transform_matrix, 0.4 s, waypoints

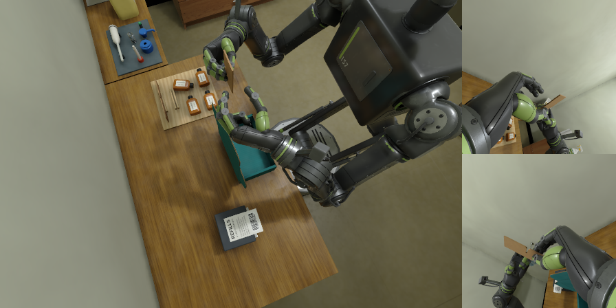R 472 -36 1185, 1 99 12, 100 -1 1, 0, tips 16 40 124, 23 54 125, 7 52 126, -10 43 55, -22 42 50. L 473 51 1217, 0 -99 16, -100 0 1, 34, tips 15 -23 124, 24 -71 125, 6 -71 125, -10 -41 66, -22 -39 60. Base. Camera 561 299 1631, -8 -30 -95, -95 30 -1
right matrix: -0.010 1.000 0.005 0.472 -0.123 -0.006 0.992 -0.036 0.992 0.009 0.124 1.185; gripper: 0.000; thumb: 0.016 0.040 0.124; index: 0.023 0.054 0.125; middle: 0.007 0.052 0.126; ring: -0.010 0.043 0.055; little: -0.022 0.042 0.050
left matrix: 0.005 -1.000 0.001 0.473 0.163 0.000 -0.987 0.051 0.987 0.005 0.163 1.217; gripper: 0.034; thumb: 0.015 -0.023 0.124; index: 0.024 -0.071 0.125; middle: 0.006 -0.071 0.125; ring: -0.010 -0.041 0.066; little: -0.022 -0.039 0.060
base: 0.000 0.000 0.000

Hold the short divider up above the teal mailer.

right matrix: -0.011 1.000 0.005 0.472 -0.123 -0.006 0.992 -0.036 0.992 0.011 0.124 1.185; thumb: 0.016 0.056 0.118; index: 0.022 0.047 0.123; middle: 0.006 0.042 0.121; ring: -0.010 0.042 0.056; little: -0.021 0.041 0.052
left matrix: 0.068 -0.994 0.087 0.470 0.150 -0.076 -0.986 0.006 0.986 0.080 0.144 1.226; gripper: 0.018; thumb: 0.015 -0.031 0.124; index: 0.024 -0.062 0.125; middle: 0.007 -0.062 0.125; ring: -0.010 -0.040 0.066; little: -0.021 -0.039 0.060
base: -0.001 0.000 0.000
